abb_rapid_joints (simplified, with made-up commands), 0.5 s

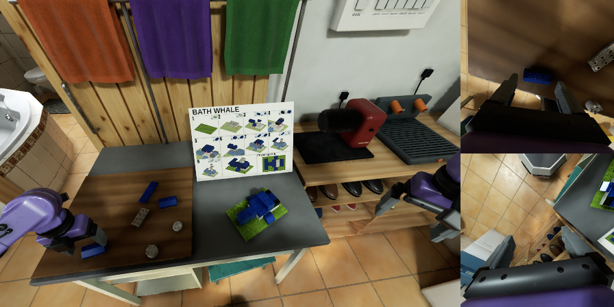R joints 151 95 53 128 43 145 -171, 351 -376 237, 0 0 -100, 50 86 0, 94. L joints 110 117 63 132 -67 -109 -106, 300 443 61, -1 -1 -100, 38 -93 0, 76. Torso joints 755. Base. Camera 132 6 634, 71 5 -70, 7 -100 0
T_ROB_R: MoveAbsJ [151.0,95.1,52.6,127.8,43.5,145.0,-171.1], v10, fine, tool0;
T_ROB_R: g_MoveTo 94.0;
T_ROB_L: MoveAbsJ [109.6,116.9,63.0,132.1,-67.4,-108.6,-105.8], v10, fine, tool0;
T_ROB_L: g_MoveTo 76.4;
Set_torso [754.7];
Set_base [0.0,0.0,0.0];

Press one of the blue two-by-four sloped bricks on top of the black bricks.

T_ROB_L: MoveAbsJ [109.5,117.0,59.9,131.8,-71.3,-105.3,-107.2], v30, fine, tool0;
